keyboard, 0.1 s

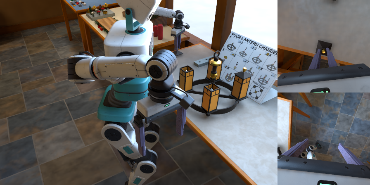R 40 557 518, 0 100 0, -85 0 -53, 128. L 255 870 1766, 0 100 0, -63 0 -78, 23. Base. Camera 1701, -3 59 81, 100 5 0

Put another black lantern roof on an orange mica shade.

L> x23
